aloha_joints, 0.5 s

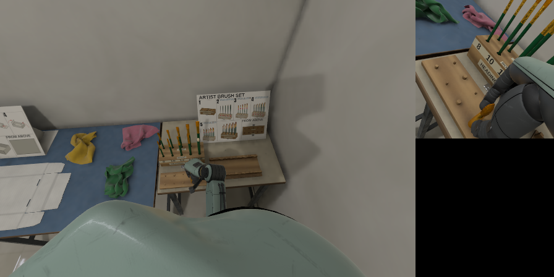R joints -40 -9 110 26 -74 -33, 310 339 821, -11 4 -99, 26 97 1, 9, tips 20 36 149, 21 77 151, 8 53 89, -14 49 80. Torso joints 707. Base. Head 40 54. Camera 86 46 1677, 45 37 -81, 64 -77 0
[-0.706, -0.149, 1.925, 0.455, -1.289, -0.580, 0.08, 0.020, 0.036, 0.149, 0.021, 0.077, 0.151, 0.008, 0.053, 0.089, -0.014, 0.049, 0.080, 0.707, 0.000, 0.000, 0.000, 0.692, 0.951]

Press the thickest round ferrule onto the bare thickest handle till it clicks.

[-0.706, -0.150, 1.925, 0.455, -1.288, -0.579, 0.00, 0.020, 0.046, 0.149, 0.023, 0.064, 0.151, 0.008, 0.053, 0.089, -0.013, 0.048, 0.079, 0.707, 0.000, 0.000, 0.000, 0.690, 0.951]
